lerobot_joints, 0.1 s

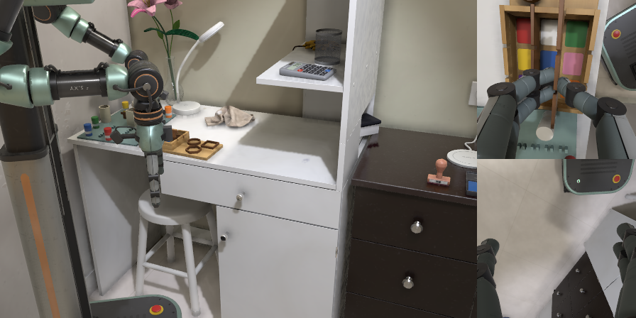R joints -40 9 128 7 -88 -84, 203 -260 942, 0 0 -100, 0 100 0, 126, tips 0 -75 146, 12 74 147, -12 74 147. L joints -42 29 99 23 -46 63, 199 388 823, 19 2 -98, -54 -83 -12, 0, tips 0 7 145, 12 -7 147, -12 -8 146. Torso joints 929. Base. Camera 245 -1255 1462, 13 89 -43, 99 -15 -2
{"right_j1.pos": -39.9, "right_j2.pos": 8.9, "right_j3.pos": 128.4, "right_j4.pos": 6.8, "right_j5.pos": -88.2, "right_j6.pos": -84.5, "right_grip.pos": 100, "right_thumb_x.pos": 0.0, "right_thumb_y.pos": -74.9, "right_thumb_z.pos": 145.6, "right_index_x.pos": 11.5, "right_index_y.pos": 73.6, "right_index_z.pos": 146.7, "right_middle_x.pos": -11.5, "right_middle_y.pos": 73.6, "right_middle_z.pos": 146.7, "left_j1.pos": -41.5, "left_j2.pos": 29.3, "left_j3.pos": 99.3, "left_j4.pos": 23.2, "left_j5.pos": -46.1, "left_j6.pos": 63.5, "left_grip.pos": 0, "left_thumb_x.pos": 0.0, "left_thumb_y.pos": 7.0, "left_thumb_z.pos": 144.8, "left_index_x.pos": 11.5, "left_index_y.pos": -7.5, "left_index_z.pos": 146.5, "left_middle_x.pos": -11.5, "left_middle_y.pos": -7.6, "left_middle_z.pos": 146.3, "t1.pos": 928.6, "forward.pos": 0.0, "left.pos": 0.0, "turn_left.pos": 0.0}

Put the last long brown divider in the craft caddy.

{"right_j1.pos": -39.9, "right_j2.pos": 8.9, "right_j3.pos": 128.4, "right_j4.pos": 6.8, "right_j5.pos": -88.2, "right_j6.pos": -84.5, "right_grip.pos": 100, "right_thumb_x.pos": 0.0, "right_thumb_y.pos": -74.9, "right_thumb_z.pos": 145.6, "right_index_x.pos": 11.5, "right_index_y.pos": 73.6, "right_index_z.pos": 146.8, "right_middle_x.pos": -11.5, "right_middle_y.pos": 73.6, "right_middle_z.pos": 146.8, "left_j1.pos": -39.9, "left_j2.pos": 27.7, "left_j3.pos": 99.4, "left_j4.pos": 20.1, "left_j5.pos": -50.5, "left_j6.pos": 63.9, "left_grip.pos": 0, "left_thumb_x.pos": 0.0, "left_thumb_y.pos": -19.1, "left_thumb_z.pos": 128.7, "left_index_x.pos": 11.5, "left_index_y.pos": 15.4, "left_index_z.pos": 133.6, "left_middle_x.pos": -11.5, "left_middle_y.pos": 13.9, "left_middle_z.pos": 134.7, "t1.pos": 928.6, "forward.pos": 0.0, "left.pos": 0.0, "turn_left.pos": 0.0}
